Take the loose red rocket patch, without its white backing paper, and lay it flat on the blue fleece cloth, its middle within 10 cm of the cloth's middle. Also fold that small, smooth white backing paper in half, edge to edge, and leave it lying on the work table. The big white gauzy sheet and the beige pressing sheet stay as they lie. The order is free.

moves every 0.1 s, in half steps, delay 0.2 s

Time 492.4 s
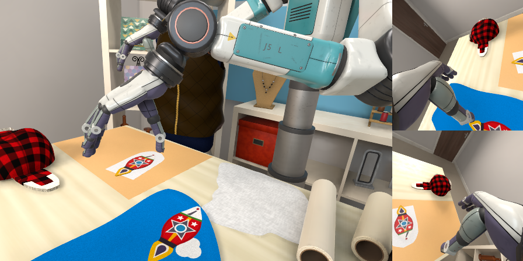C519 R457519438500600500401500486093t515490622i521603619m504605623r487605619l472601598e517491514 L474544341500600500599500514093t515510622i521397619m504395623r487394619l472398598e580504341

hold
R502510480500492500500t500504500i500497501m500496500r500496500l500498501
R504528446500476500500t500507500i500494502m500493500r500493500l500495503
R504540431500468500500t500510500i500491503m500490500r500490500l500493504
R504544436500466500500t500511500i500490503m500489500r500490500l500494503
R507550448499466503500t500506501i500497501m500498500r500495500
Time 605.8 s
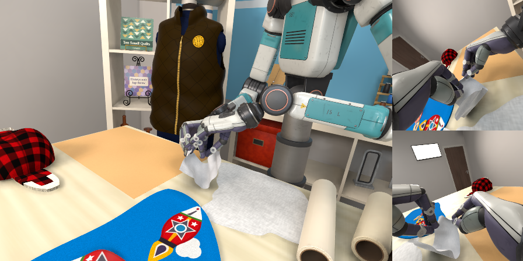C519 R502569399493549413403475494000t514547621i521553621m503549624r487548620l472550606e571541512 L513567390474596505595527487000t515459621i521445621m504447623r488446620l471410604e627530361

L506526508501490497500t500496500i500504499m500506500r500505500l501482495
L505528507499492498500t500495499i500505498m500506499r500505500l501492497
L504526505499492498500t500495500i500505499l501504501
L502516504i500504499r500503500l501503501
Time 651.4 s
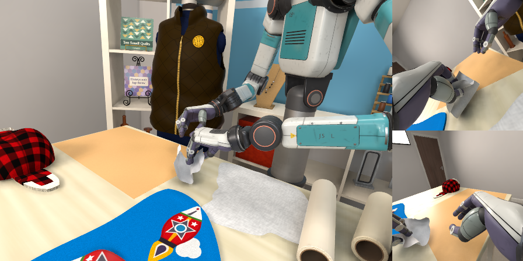C519 R499567430473564428404482520021t515530622i521565623m504566623r487566620l472568608e576535530 L504575394455587520578549461000t515457623i521446621m503452623r488452620l472450606e614521341

L509518496498504501500
L519516494497502497500
L522512495497506493500
L522510495497510486500
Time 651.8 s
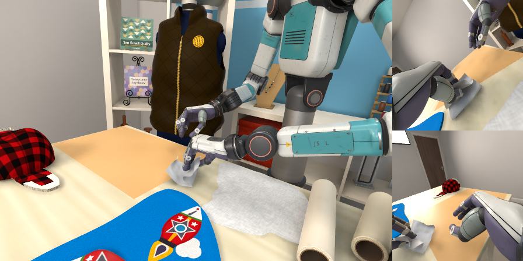C519 R499567430473564428404482520021t515530622i521565623m504566623r487566620l472568608e576535530 L505579393455587519576549457000t515457623i521446621m503452623r488452620l472450606e613521340

L515510494494514481500
L509510496490518476500
L503510497487520473500
L501510497485518474500
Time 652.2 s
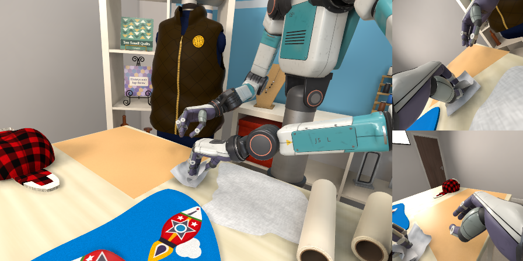C519 R499567430473564428404482520021t515530622i521565623m504566623r487566620l472568608e576535530 L509581393466592519577539449000t515457623i521446621m503452624r488452620l472450606e608515333

L501506497491512482500
hold
hold
hold
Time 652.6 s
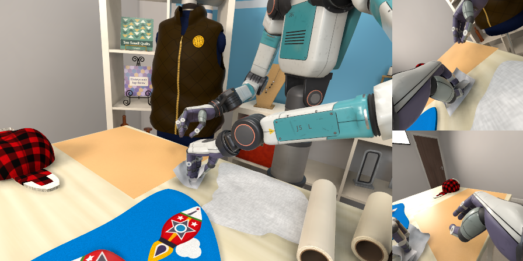C519 R499567430473564428404482520021t515530622i521565623m504566623r487566620l472568608e576535530 L509583392483597514575522438000t515457623i521446621m503451624r488452620l472450606e594507325

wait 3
R497500477507488508500 L504500498502498504500
R493500455513476516500 L506500498506498508500
R492500445516472517500e442498485 L507500497508498510500
R494500444516472517500 L507500495507498508500
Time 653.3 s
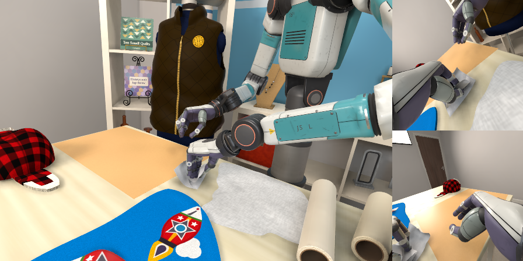C519 R499567428474564428403480517021t515530622i521565623m504566623r487566620l472568608e574535530 L510583392481597514576524439000t515457623i521446621m503451624r488452620l472450606e595507325

R492502443516472517500 L505500496507498508500
R492502438516470517500 L507502497508498510500
R491504430514474518500 L507502497506496510500
R491508426512476519500e452502451 L505500496506496508500
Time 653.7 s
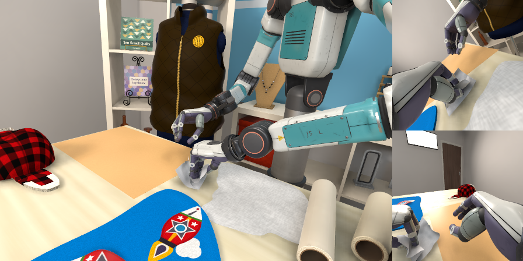C519 R497568413481570432407465490021t515530622i521565623m504566623r487566620l472568608e559534523 L511583391474594521574533442000t515457623i521446621m503451624r488452620l472450606e598506325

R495514429509476518500e456500451 L504500498
R493518440509480518500e468500455
R498530458505488511500
R503538475
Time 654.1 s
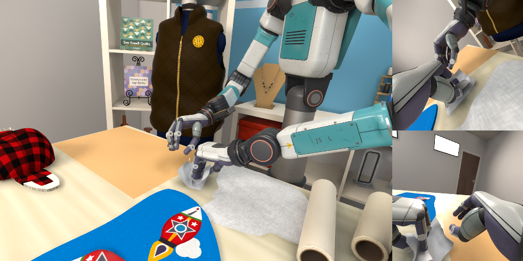C519 R495571398483574435417454470021t515530622i521565623m504566623r487566620l472568608e550535512 L512583391469592523574539445000t515457623i521446621m503452624r488452620l472450606e601507326

R503540490
R497534497
R496528502
R500520500
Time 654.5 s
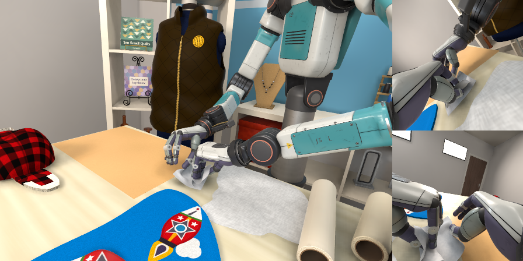C519 R495579393483574435419451466020t515530622i521565623m504566623r487566620l472568608e555538505 L512583391469592523574539445000t515457623i521446621m503452624r488452620l472450606e601507326

R501516502
R500514500t498499501
R500510500t498498501
Rt497496502
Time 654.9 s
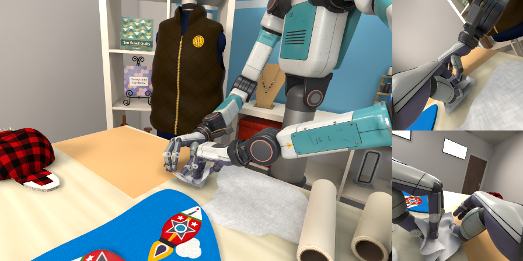C519 R495583393483574434419451466018t517532621i521565623m504566623r487566620l472568608e558539503 L512583391469592523574539445000t515457623i521446621m503452624r488452620l472450606e601507326

Rt496494502
hold
Rt495492502 L502498499
L502486499498500494500
Rt494491503 L502474499493500488500
Rt494490503 L511472495488500481500
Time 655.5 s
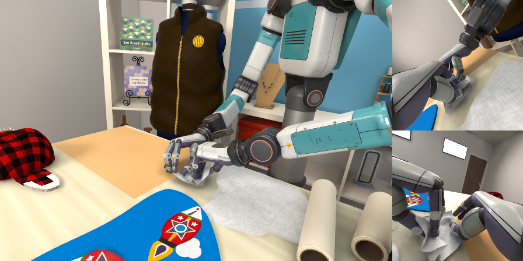C519 R495583393483574434419451466016t517534621i521565623m504566623r487566620l472568608e558539503 L512582391469592523574538444000t515457623i521446621m503451624r488452620l472450606e601507325

Rt494489503 L523478493485498478500
Rt494489502 L530488494482496477500
Rt493488502 L534498493481496475500
L529504492482494477500
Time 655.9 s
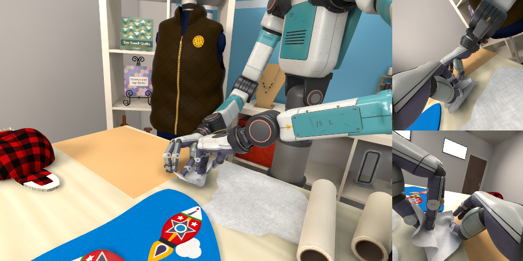C519 R495583393483573434419451466017t517533622i521565623m504566623r487566620l472568608e558539503 L516577389483598513579522442000t515457623i521446621m503451624r488452620l472450606e603505324

Rt493487502 L523510493485494478500
R499508503t493487502 L514512497487498479500
Rt492486502 L508510499489500483500
Rt492486502
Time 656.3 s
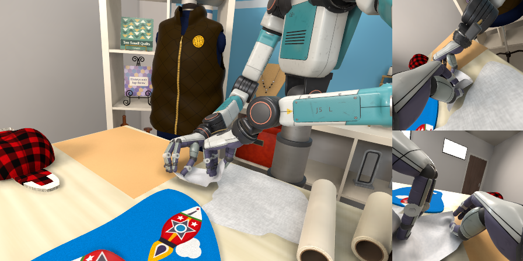C519 R495583393483573434419451466017t516533621i521565623m504566623r487566620l472568608e558539503 L522579388500600501583501444000t515457623i521446621m503451624r488452620l472450606e602506325

Rt492486502 L504500498
Rt492485502 L504500498499500498500
hold
Rt491485502
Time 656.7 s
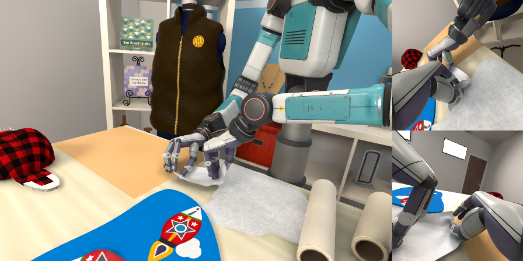C519 R495583393483573434419451467018t516532622i521565623m504566623r487566620l472568608e558539503 L523580387505600497583494444000t515457623i521446621m503450624r488452620l472450606e601507325

Rt491485502 L502500499501500502500t503478490i500512496m502508496
Rt491484502 L502496499504500505500t502482492i500510496m502507496
L504492498508498510500t501485494i500508497
Rt490484502 L504490498512498513500t500487495i499507498m501506497
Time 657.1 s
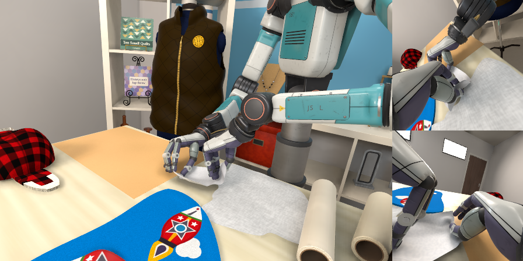C519 R495583393483573434419451467019t516532622i521565623m504566623r487566620l472568608e558539503 L523580387505600497583494444000t516457623i522446621m503450625r488452620l472450606e602507325

Rt490484502 L506490498511498511500t500489495i499506498
Rt490483502 L506490498508496510500t500490496
L508490499506496508500t500491496i499506498m500505497
L512492497505498507500i499505498
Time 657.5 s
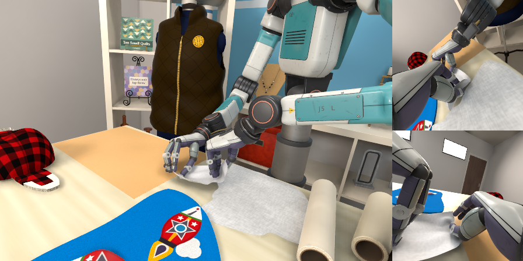C519 R495583393483573434419451467019t515531622i521565623m504566623r487566620l472568608e558539503 L523578387497600504584505446000t516457623i522446621m504449624r488452620l472450606e606504324

Rt490483502 L514492497504498505500t500492497m500505498
Rt495492501r500499500l500506500 L514494497503498503500
Rt499503499i499498499m500498499r500495500l500502500 L514494497503498503500
Rt500509497i499495499m500497499l500498500 L508494499502498504500t500492497
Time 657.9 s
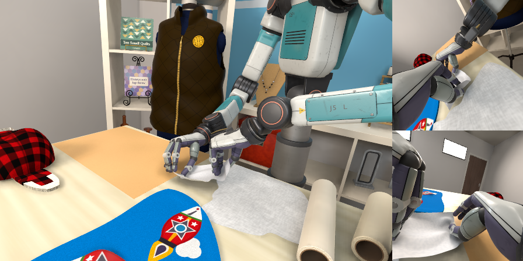C519 R495582392483573434419451467020t516530622i521565623m504566623r487565620l472568608e558539503 L525576387492599507585510448000t516457623i522445621m503449624r488452620l472450606e609502323

R497508503503500501500t499512496i499494499m500496499l500492500 L502498499
Rt499510497i500494499l500493500
Rt499492503i501504501m500502501r500503500l500502500 Lt500492497
Rr500504500l500504500
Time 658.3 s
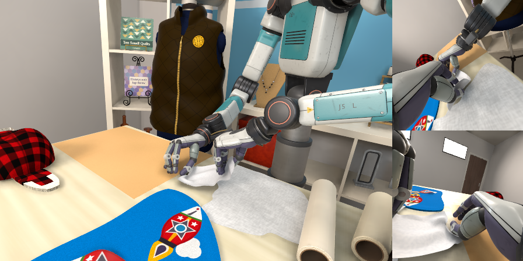C519 R495584393483574435420451466006t516540618i520560622m504562622r487561620l472566608e558539503 L527575386490599508585512449000t515457623i521446621m503450625r488452620l472450606e611501323

Ri500506501r500505499l501502500 Li499504499
Rt499491502r500504500l501500500
R499484503t498490502r500502500 L502498499
R495460504t498489503 L505494496
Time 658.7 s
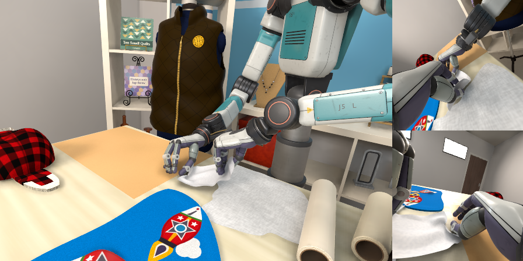C519 R495584393483574435420451466012t516537620i521564623m504565623r487565619l472567608e558539503 L527575387490599508585512449000t515457623i521446621m503450624r488452620l472450606e611501323

R496454510504506500500t499491501i500504500m500504500r500503500l500503500e459480532 L504492494499506498500
R506464519513516501500t500495500i500505500m500506500r500504500l500505500 L500492489498514494500
R518474527520520501500t500498499m500505500 L496492484495516493500
R527480534520520502500 L492490481495518493500
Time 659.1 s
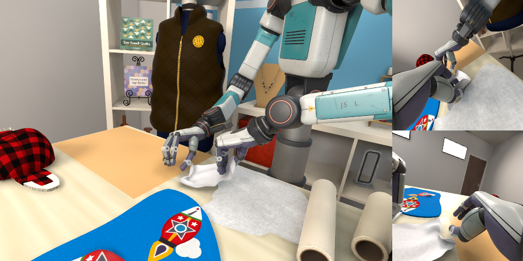C519 R494576395480576438418452467026t515526622i521567623m504567623r487568620l473568608e551536509 L527574386492599508583511446000t515457623i521446621m503450624r488452620l472450606e608497320

R532486537520520502500 L491490484495518493500
R534490531520520501500t500499500i500502500m500501500r500502500l500502500 L488492487496518495500
R537492522521512498500t500496500i500505500m500504500r500505500l500505499e513506501 L488498492495516493500
R538496515522502495500t500492500i500508500m500508500r500508500l500508499e499500503 L486500497495514493500
